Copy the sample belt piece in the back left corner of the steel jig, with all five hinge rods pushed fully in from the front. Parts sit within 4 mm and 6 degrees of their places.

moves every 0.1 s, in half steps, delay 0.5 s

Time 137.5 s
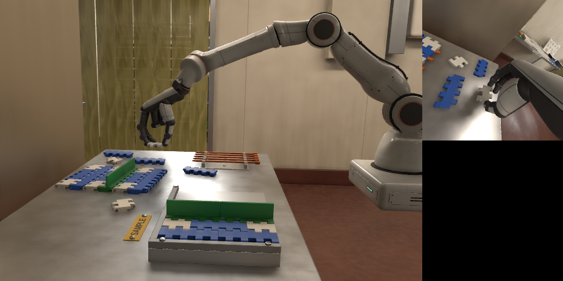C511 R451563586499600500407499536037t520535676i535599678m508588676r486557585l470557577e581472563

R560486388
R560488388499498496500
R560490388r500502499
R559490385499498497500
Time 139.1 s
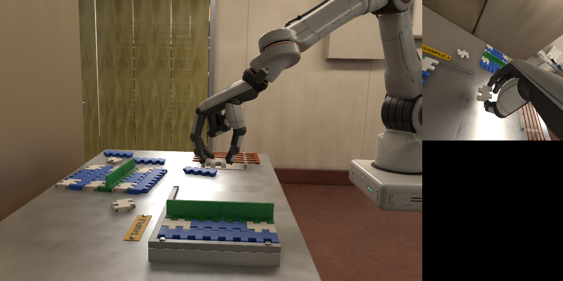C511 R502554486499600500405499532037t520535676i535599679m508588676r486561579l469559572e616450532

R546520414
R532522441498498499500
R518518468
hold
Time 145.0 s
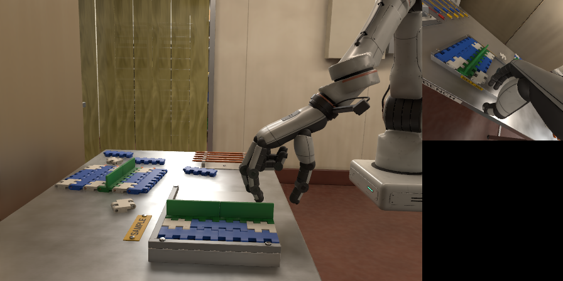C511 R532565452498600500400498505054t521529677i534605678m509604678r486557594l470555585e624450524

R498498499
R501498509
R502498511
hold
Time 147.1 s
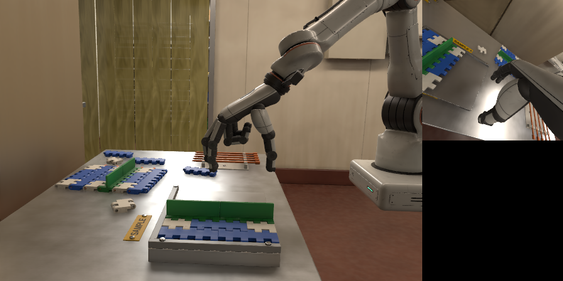C511 R513556483503600498401504515114t521499677i534634678m509634678r486557594l470555585e623447535

R454516603502510505500
R456522597502510505500
R465528579503508503500
R477528551
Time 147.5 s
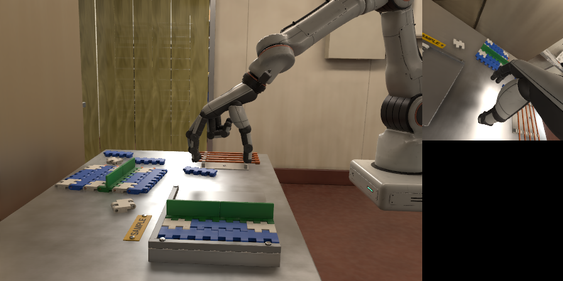C511 R502557507503600498403503523114t521499677i534634678m509634678r486557594l470555585e621447540

R489522524501502503500
R497508508501502503500
R501500503
hold
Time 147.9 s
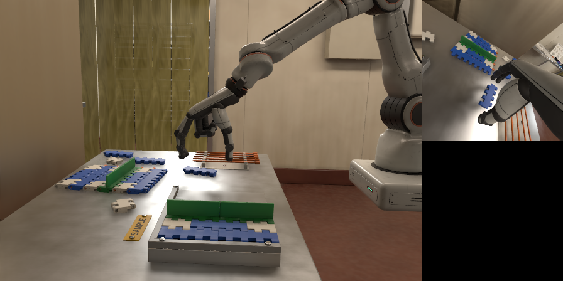C511 R492561529501600499405501530114t521499677i534634678m509634678r486557594l470555585e615449543

hold
R502514501
R502530501
R502534501
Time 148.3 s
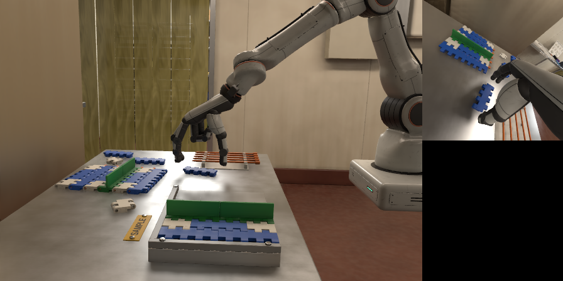C511 R489565534500600499405501532114t521499677i534634678m509634678r486557594l470555585e611450544

R502526501
R504514501
hold
R504502501500502500500
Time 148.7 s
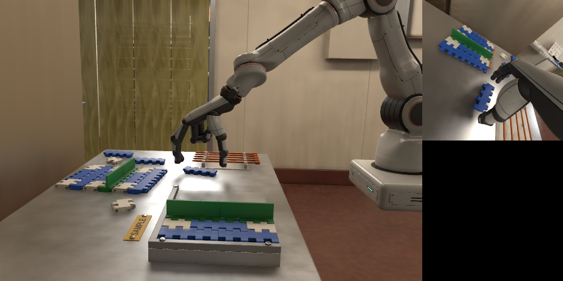C511 R489568534500600500405500532114t521499677i534634678m509634678r486557594l470555585e610450544

hold
Rm499500501
Rt500501500i500498500m499497501
Rt500507500i500492500m499491500
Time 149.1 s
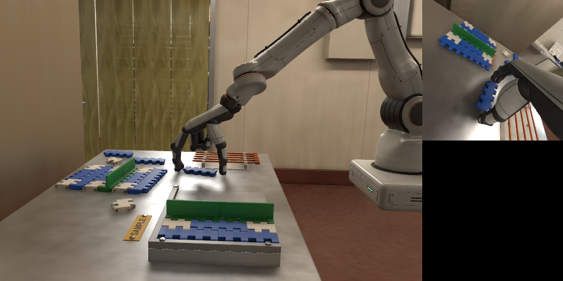C511 R489572534500600500405500532114t521499677i534634678m510634678r486557594l470555585e608452544

R503500503t500510500i500489500m500488500
Rt500510500i500489500m500488500
R502500501t500508500i500496500m500495500
Rt500499500i499500500m500499500
Rt500505500i500498500m500498500r500500498l500500499
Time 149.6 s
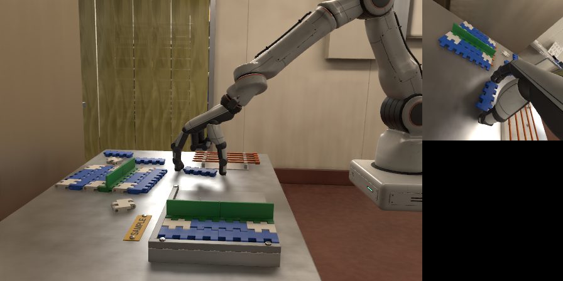C511 R489572533499600500405499532113t521499677i534633678m509634678r486557594l470555585e608452544

Rt500511500i500494500m500495500r500500496l500500496
R503496499t501515500i500492500m500493499r500500496l501501496
R504480489500498500500r500500496l501501496
R506458472500496500500t501515500i499491500m500491499r500500496l501501496
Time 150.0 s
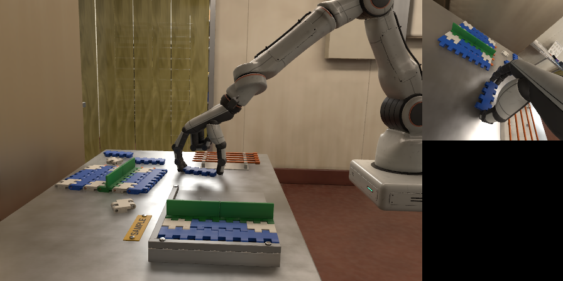C511 R489573534499600500405499532096t521507677i534624678m509624678r486557594l470555585e608452544

R507448441500494500500r500500496
R507452411500492500500r499501496l500501497
R509462393501490498500r499501496l500501497
R510470389499488497500
R510478384498488499500r500501496l500501497
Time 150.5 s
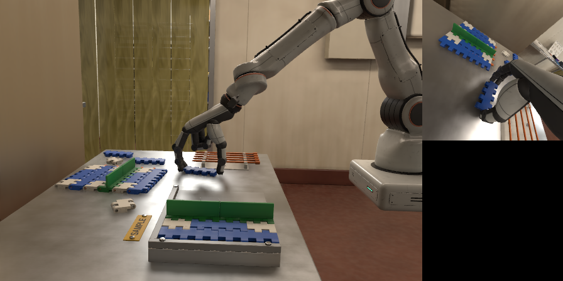C511 R489571533500600500405499532095t521508677i534624678m509624677r486557589l470556580e608451543

R510484384498488499500
R511488383498488499500
R510492384498488499500t500516500r500502499l500501499
R512496385498488499500
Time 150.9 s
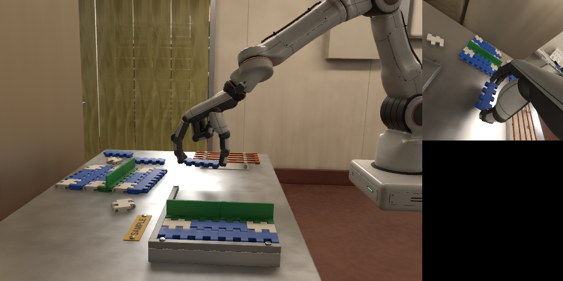C511 R491561515499600501404499526095t521507677i534623678m509623677r486558584l470557576e612450539

R511500387497488501500
R510504389497488501500r499502499
R509508399498490499500
R506512425497492501500
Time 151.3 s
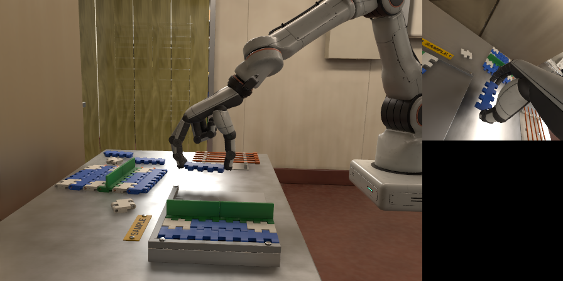C511 R493558488500600501402500518094t521507677i534623678m509623677r486558581l469558573e610453532

R504514455497494501500
R503508480
hold
hold
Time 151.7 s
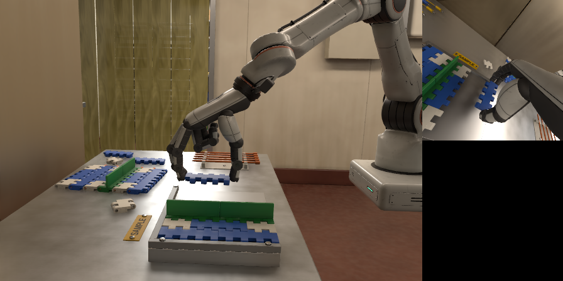C511 R495558463500600501400500509094t521507677i534623678m509623677r486560580l469559573e607458522

hold
R501508504
R500518506497500501500
R500520506
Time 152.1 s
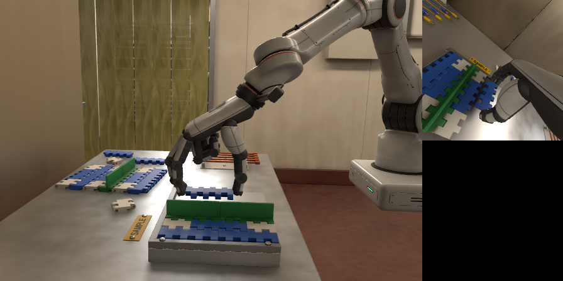C511 R496561451500600501400500505094t521507677i534623678m509623677r485561580l469559572e604462516

R501514504
R503508503
hold
R502496501
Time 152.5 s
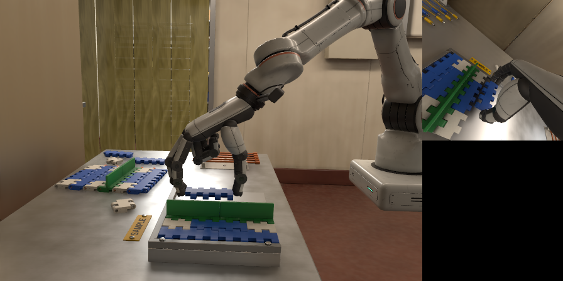C511 R495562451500600500400500505094t521507677i534623678m509623677r485561579l469559572e604462516

hold
Rt500512500i500494500m500494500
Rt500504500i500498500m500498500
Rt500499500i500501500m500501500
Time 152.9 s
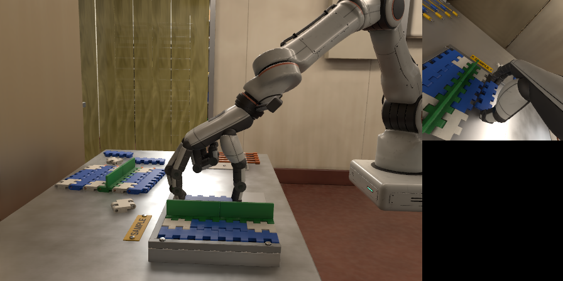C511 R495566451500600499400500505094t521507677i534623678m509623677r485561580l469559572e603462516

Rt500499500i500501500m500501500
Rt500499500i500502500m500502500
Rt500498500i500503500m500502500
Rt500497500m500503500
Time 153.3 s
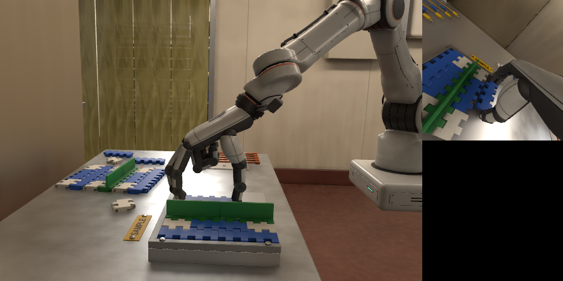C511 R495566451499600499400500505095t521507677i534623678m509623678r485561580l469559572e603462516

Rt500498500i500502500r500500501l500500501
Rt501500500i500502500m500503500r500500504l500500504
R504492501501502509500t500501500r500497508l501497507
R506486502502502518500r500498505l501498504
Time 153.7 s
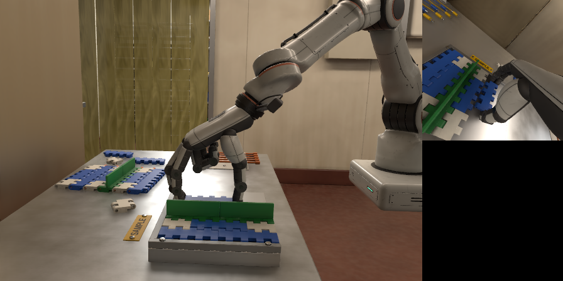C511 R495566451499600499400499505099t521505677i534625678m509625678r485561580l469559572e603462516

R507484498501498522500r500497508l501497506
R502490494500496517500r500498507l501499505
R484494496500498511500r500498505l501498504
R468498501r500500502l501500502
R471498504l501500501
